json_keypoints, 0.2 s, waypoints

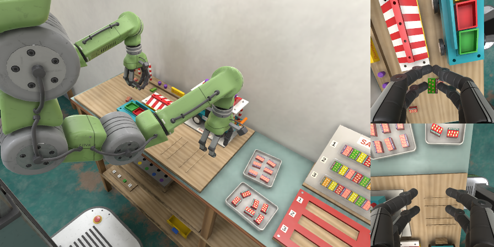R 463 -322 124, 0 0 -100, -100 -1 0, 50, tips 19 -33 147, 18 33 147, -18 33 147, -18 -33 147. L 513 121 126, -2 -6 -100, -98 19 1, 0, tips 18 6 146, 18 -7 146, -18 -15 147, -18 18 147. Base. Camera -24 -585 732, 56 46 -69, 66 -75 4
{"right": {"points": [462.5, -322.1, 243.6, 497.8, -321.5, 123.6, 427.8, -321.9, 123.5], "thumb": [18.8, -33.3, 147.0], "index": [18.4, 32.6, 146.6], "middle": [-18.4, 32.9, 147.0], "ring": [-18.4, -32.5, 146.8]}, "left": {"points": [515.0, 127.6, 245.6, 503.1, 122.6, 125.9, 522.7, 118.7, 125.7], "thumb": [18.3, 6.0, 146.0], "index": [18.4, -7.1, 145.9], "middle": [-18.4, -14.7, 146.7], "ring": [-18.4, 17.7, 146.7]}, "base": [0.0, 0.0, 0.000]}

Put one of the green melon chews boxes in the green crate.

{"right": {"points": [462.4, -322.1, 243.6, 497.8, -321.5, 123.7, 427.7, -321.9, 123.5], "index": [18.4, 32.7, 146.5], "middle": [-18.4, 33.0, 146.9], "ring": [-18.4, -32.6, 146.8]}, "left": {"points": [502.5, 112.3, 251.3, 481.7, 111.0, 132.7, 499.3, 101.5, 131.4], "thumb": [18.3, 3.9, 145.1], "index": [18.4, -3.9, 144.8], "middle": [-18.4, -9.8, 145.2], "ring": [-18.4, 12.7, 145.3]}}
